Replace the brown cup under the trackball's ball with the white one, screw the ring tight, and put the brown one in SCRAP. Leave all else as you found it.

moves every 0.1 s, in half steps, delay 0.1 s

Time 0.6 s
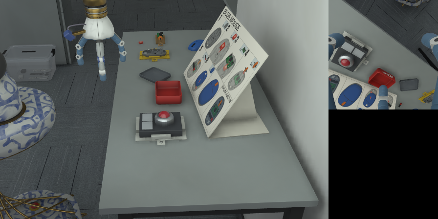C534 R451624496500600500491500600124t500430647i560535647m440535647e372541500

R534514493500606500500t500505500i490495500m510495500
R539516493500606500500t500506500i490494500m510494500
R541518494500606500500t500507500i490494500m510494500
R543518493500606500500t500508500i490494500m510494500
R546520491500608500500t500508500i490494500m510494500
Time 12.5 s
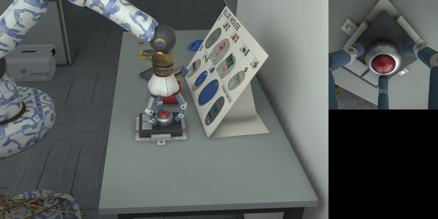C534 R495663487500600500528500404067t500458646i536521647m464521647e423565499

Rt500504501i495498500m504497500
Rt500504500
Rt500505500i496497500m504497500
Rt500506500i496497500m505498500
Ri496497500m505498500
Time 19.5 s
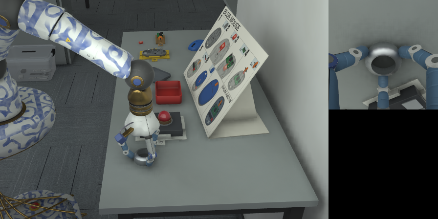C534 R481671450500600500454500589054t500466646i529518647m469518647e410569458

Rt500497500i502501500m498501500
Rt500494500i506503500m496502500
Rt500494501m496502500
hold
Ri502500500m499500500
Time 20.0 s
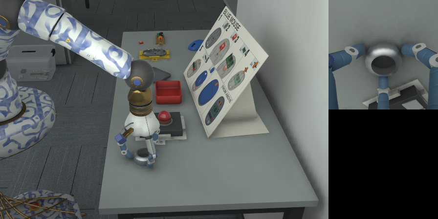C534 R482671450500600500454500589066t500459646i535521647m465521647e410569458

R500482500500502500500
R499454502500504500500
R503434510500512500500
R508430520500522500500
R515444540500528500500
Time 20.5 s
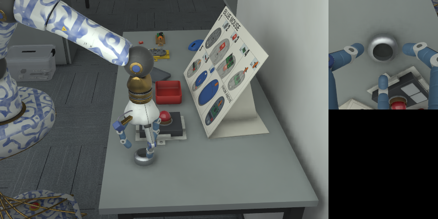C534 R482660451500600500460500592067t500458647i536521647m464521647e408565461

R523460560500530500500
R528478574501530503500
R533492585501530503500
R535500590500530500500
R533504591500530500500
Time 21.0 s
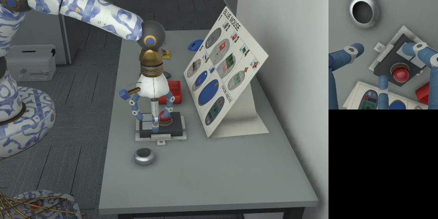C534 R489653470500600500488500599067t500458647i536521647m464521647e412563471

R529510579502530501500
R524520562502530501500
R515532540500524500500
R508542520500516500500
R502542505501508498500
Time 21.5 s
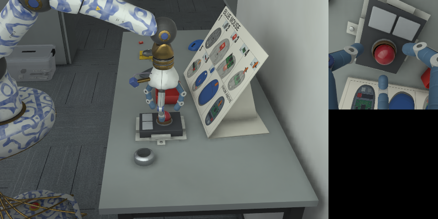C534 R495657487499600500512500599067t500458647i536521647m464521647e420566479

R500532500
R500518500
R500506500500500500500
hold
hold
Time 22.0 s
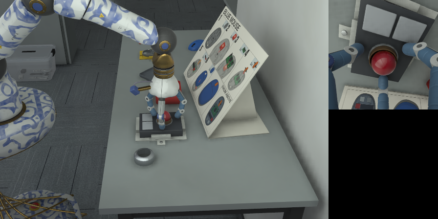C534 R496664487500600500516500599067t500458647i536521647m464521647e422568479

Rt500501500i499500500
Rt500505500i496498500m504498500
hold
Rt500505500i496498500m504498500
Rt500505500i496498500m504497500
Rt500505500i496498500m504497500
Rt500505500i496497500m504497500
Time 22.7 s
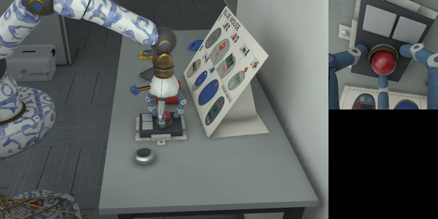C534 R496664487500600500516500599056t500465647i532518647m468518647e422568479

Rt500505500i496497500m504498500
Rt500505500i496497500m504498500
Rt500505500i496498500m504498500
Rt500506500i496498500m504498500
Rt500501500i499500500m504498500
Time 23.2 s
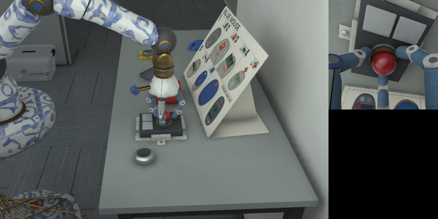C534 R496664487500600500516500599043t500472647i526515647m474515647e422568479

Rt500503499i496498499m504498499
Rt500508496i490494496m509495496
Rt500511496i487492495m512493495
R500492500t500508497i490494496m509495496
R500480500i490494496
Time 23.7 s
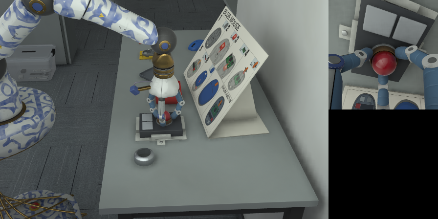C534 R496664487500600500516500599039t500474646i525514647m476514646e422568479

R494466504
R487454512
R472458530
R455470554t500509497i489493496m511494496
R440484570t500510496i487493495m512493495
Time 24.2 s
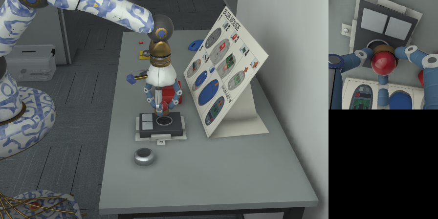C534 R493656490500600500516500599039t500474646i525514646m476514646e417563482

R431494577t500511496i486492494m513492495
R428502580
R428506580e465474525
R438518569
R453536551
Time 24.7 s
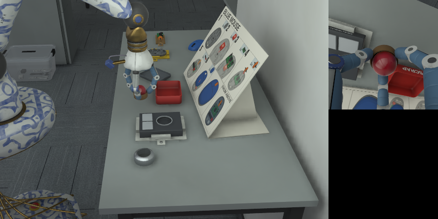C534 R474654511501600500516500599039t500474646i525514646m476514646e405553490

R470552534
R486562516
R496554505
R500536500
R500518500500500500500
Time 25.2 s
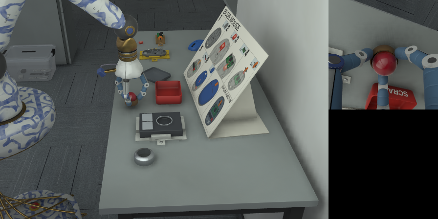C534 R467668519500600500516500599039t500474646i525514646m476514646e409554493

hold
hold
Rt500508497i491494496m510495496
Rt500502499i497498499m503499499
Rt500499500i501500500m499500500
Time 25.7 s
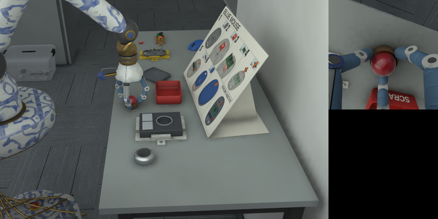C534 R467670519500600500516500599039t500474646i525514646m476514646e410555493

Rt500499500i501501500m499500500
Rt500498500i501501500m498501500
Rt500498500i502501500m498501500
Rt500493500i505503500m495503500
Rt500491500i507504500m494504500
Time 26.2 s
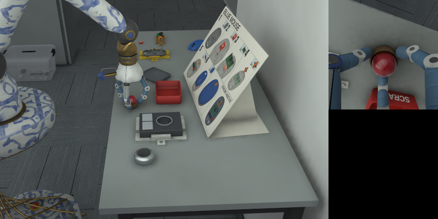C534 R467670519500600500516500599044t500471646i527516646m473515646e410555493

Ri505503500
hold
hold
hold
R500498500
R500490500e501490498
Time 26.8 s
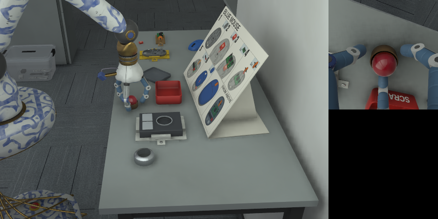C534 R467670519500600500516500599060t500462647i533519646m467519646e410555493

R500474500e501474498
R500460500e500462500
R500450500e496456500
R500448500e496456500
R500456500e498458499
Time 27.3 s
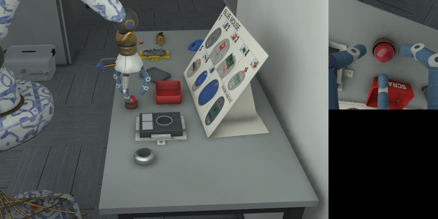C534 R467662519500600500516500599060t500462647i533519646m467519646e409548492

R500460500e502460501
R500460500e502460501
R500468500e506462500
R500484500e508474501
Re504490500
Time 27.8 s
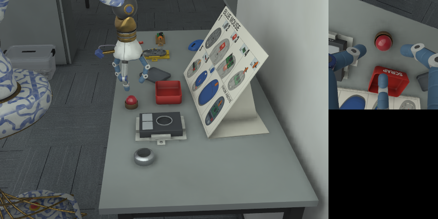C534 R467650519500600500516500599060t500462647i533519646m467519646e410536492

hold
hold
hold
hold
B502502500
B507507500
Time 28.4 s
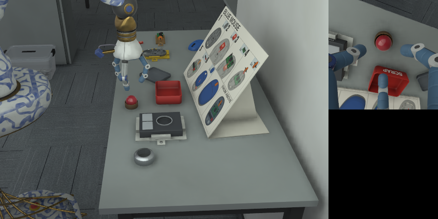C534 R467650519500600500516500599060t500462647i533519646m467519646e410535492

B514513500
B521520501
B527525501
B533530500
B537534500
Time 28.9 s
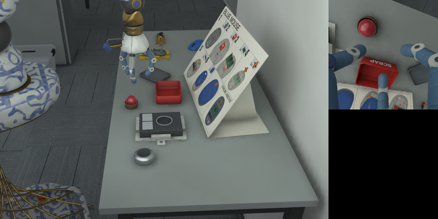C534 R473650533500600500516500599060t500462647i533519646m467519646e415535504

B540537501
B542540501
B544541501
B544541501
B543541501
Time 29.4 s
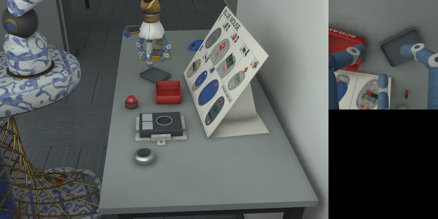C534 R486650561500600500515500599060t500462647i533519646m467519646e427535531

B541539501
B539536501
B535532500
B530528500
B524523500
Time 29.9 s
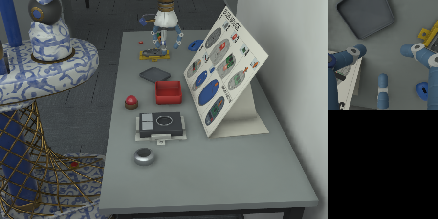C534 R496650586500600500515500599060t500462647i533519646m467519646e439535559

B518517501
B512511501
hold
hold
hold
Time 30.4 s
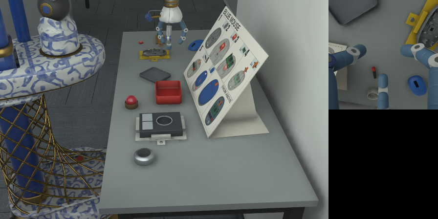C534 R501650597500600500515500599060t500462647i533519646m467519646e444535570

hold
hold
R517504522
R537510544
R561514549
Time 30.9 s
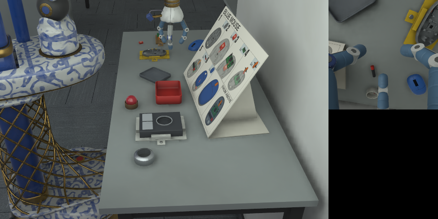C534 R503651600500600500515500599060t500462647i533519646m467519646e446536571

R577510540
R587506529
R592504518
R595502508
R595502502
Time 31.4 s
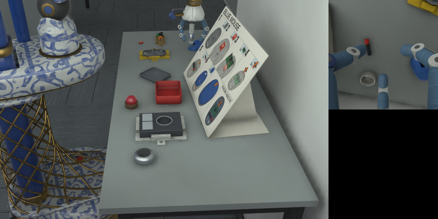C534 R525653609499600500515500599060t500462647i533519646m467519646e461549576

R597502498
R596502496501500498500
R588506495
R574514496
R552520498
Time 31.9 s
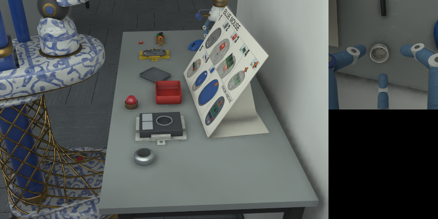C534 R550654609499600500515501599060t500462647i533519646m467519646e474571582

R530524499
R513516499
hold
hold
hold
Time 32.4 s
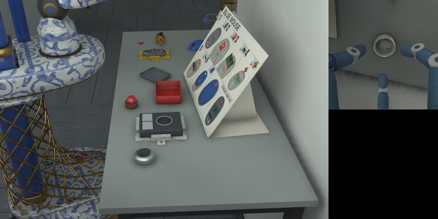C534 R556658609500600500515501599060t500462647i533519646m467519646e478584586

R497516501
R496532505
R497542503
R499544502
R500536500
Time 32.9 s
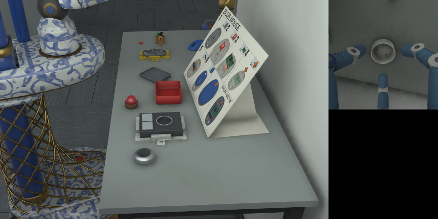C534 R555665609500600499514501599060t500462647i533519646m467519646e479586586

R500522500
R500510500
hold
R500500500
hold
Rt500503500i498499500m502499500
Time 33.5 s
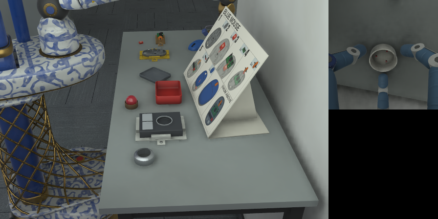C534 R555670609500600499514501599060t500462647i533519646m467519646e479588586

Rt500505500i496497500m504498500
Rm504498500
Rt500505500i496498500m504498500
Rt500505500i496498500m504498500
Rt500505500i496498500m504498500
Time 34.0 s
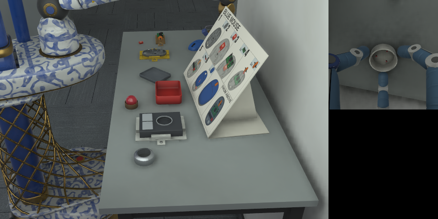C534 R555670609500600499514500599049t500468646i529516646m472516646e479588586

Rt500505500i496498500m504498500
Rt500505500i496498500m504498500
Rt500501500i500499500m501500500
Rt500504498i495497498m505497498
Rt500508497i489493496m511493496
Rt500511496i485492494m514491494
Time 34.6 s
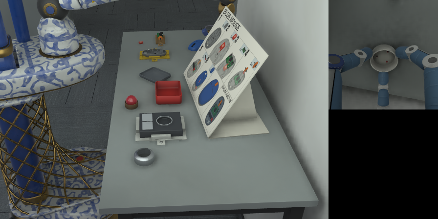C534 R555669609500600500514500599041t500473647i526515647m475515647e479588586

R500496500
R498472499
R496448500i487493495m513493495
R481436499
R466440500
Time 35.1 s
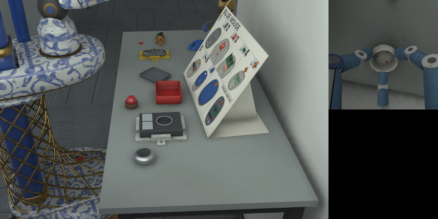C534 R555666609500600499514500599039t500474646i524514646m475514646e479585585

R442454501
R418470503e456402464
R403486502
R396494499
R397498491
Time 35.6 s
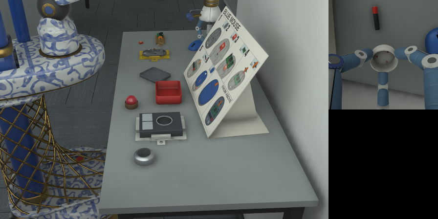C534 R540654609501600500515500599039t500474646i524514646m476514646e468560578

R400500477
R410500455
R421500438
R438500421
R456500408499500502500
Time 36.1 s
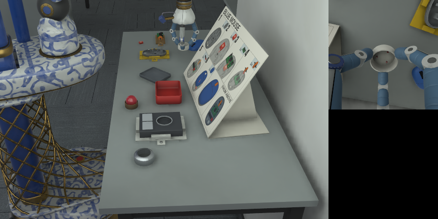C534 R512654600501600500515500599039t500474646i524514646m476514646e453542571

R471500401
R479500398
R484500396m514494495
R490500398
R491500398
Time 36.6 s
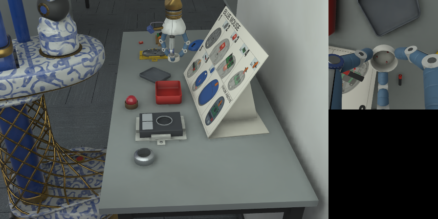C534 R504654576500600500515500599039t500474646i524514646m476514646e443537560

R492500397
R490500396
R490500396
R492500397
R492500397
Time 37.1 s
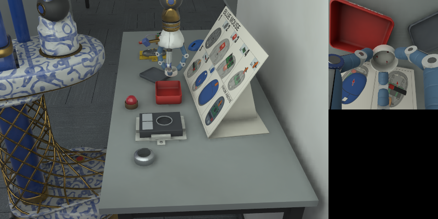C534 R501654545500600501515500599039t500474646i524514646m476514646e439538548

R490498398
R490498398
R490500396499500497500e486520452
R492500397e487524450
R492500397
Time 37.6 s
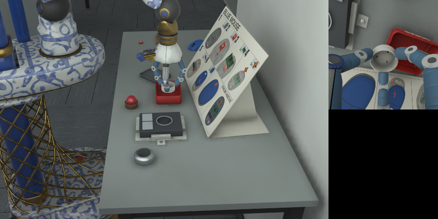C534 R498654517500600501515499599039t500474646i524514646m476514646e435542536

R491502398
R490510407
R492518420
R496528449
R498532476
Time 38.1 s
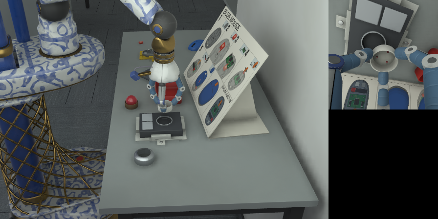C534 R496656491500600501515499599039t500474646i524514646m476514646e434551524

R499520491
hold
R499500502
hold
R500500500
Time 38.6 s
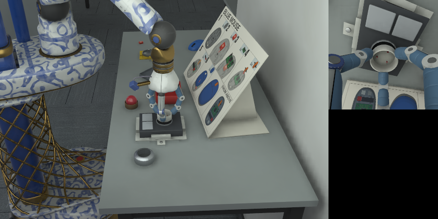C534 R495660487500600500515500599039t500474646i524514646m476514646e435554521

R498502499
R498504499
R498506499
R500508500
R500508500
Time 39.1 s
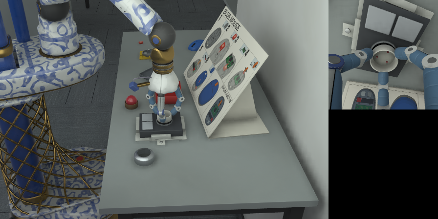C534 R495661487500600500515500599039t500474646i524514646m476514646e435555521

R500508500
R500508500
R500508500
R500508500
R500508500
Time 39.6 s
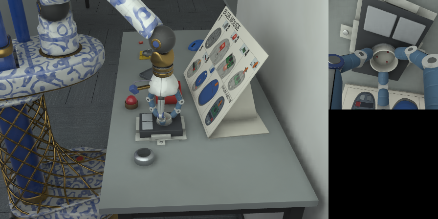C534 R495664487500600500515500599039t500474646i524514646m476514646e436556520

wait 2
Rt500507497i490495496m510494496
Rt500502499i497498499m504498499
Rt500499500i501500500m499500500
Rt500499500i501501500m499501500
Rt500498500i501501500m498501500
Rt500498500i502501500m498501500
Rt500494500i504503500m496503500
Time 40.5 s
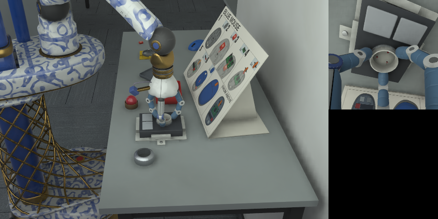C534 R495665487500600500515500599043t500472646i526515646m474515646e436556520

Rt500494500i504502500
Ri502501500m497501500
R500500500m499500500
R499496502
R499474504
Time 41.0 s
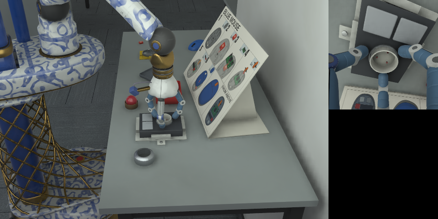C534 R495665487500600500515500599053t500465646i530517646m470517647e436556520

R493452508
R479450522
R466462539
R453478557
R440490569
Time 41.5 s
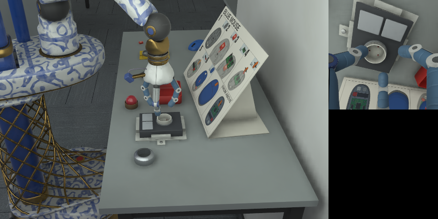C534 R491655492500600500515500599053t500465646i530517646m470517647e431548525

R433496575
R434498578
R439502571
R444504562501500503500
R456508548
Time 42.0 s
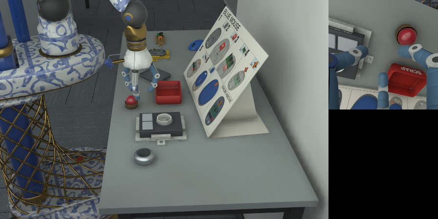C534 R474654512501600500515500599053t500465646i530517646m470517647e421534538

R473510532
R487506517
R496502505
R500500500500500500500
hold
